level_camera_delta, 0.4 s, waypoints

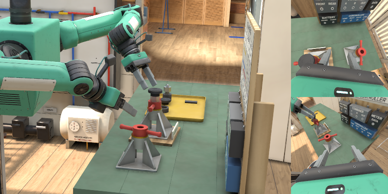R -56 425 1332, 52 58 63, 77 0 -64, 78. L 27 447 1704, 52 79 -33, -51 -3 -86, 56. Camera 1559, 1 28 96, 100 -3 0

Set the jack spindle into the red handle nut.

R500500500500500500500 L526498649507490517500
